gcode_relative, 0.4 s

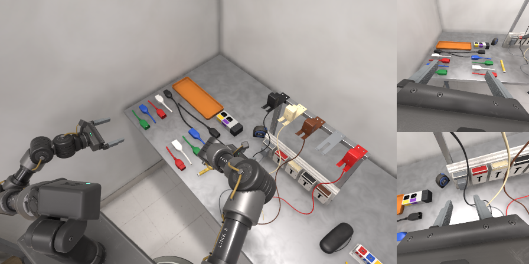R 684 -36 182, 75 -17 -64, -22 -98 0, 50. L 404 470 269, 91 -16 -38, -25 -95 -19, 110. Camera 128 -306 1191, 42 41 -81, 63 -78 -7

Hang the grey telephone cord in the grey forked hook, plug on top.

T1 G91 G1 X8.5 Y11.3 Z-4.4 A-0.1 B0.1 C-0.1 S49.9
